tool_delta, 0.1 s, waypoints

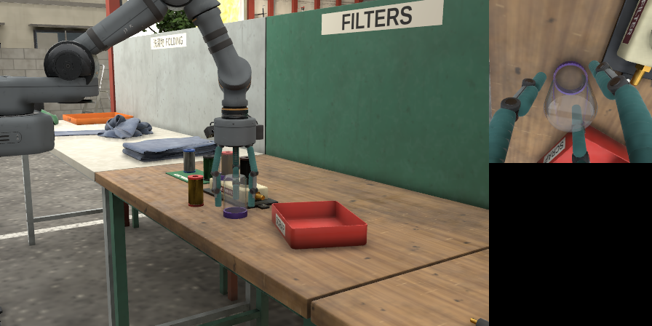R -23 315 1230, 0 100 0, 3 0 100, 76. Camera 357, 0 18 98, 100 0 0

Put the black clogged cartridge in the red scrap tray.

R500500500500500500503
